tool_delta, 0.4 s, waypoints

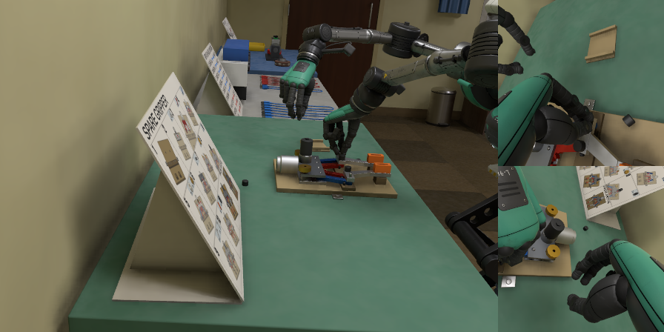R 152 318 1291, 0 100 2, -50 1 -87, 20, tips 15 29 124, 23 64 125, 6 65 125, -10 40 66, -22 39 60. L 260 390 1219, 1 100 0, 64 -1 -77, 0, tips 15 -40 125, 24 -51 126, 7 -53 126, -10 -40 66, -21 -39 60. Base. Camera 446, 2 35 94, 100 -5 0

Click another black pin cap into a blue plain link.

R500500500500500500501t500500500i500500500m500500500r500500500l500500500 L500500500500500500501t501492497i499504498m500504498r500500495l501500497 B500500500
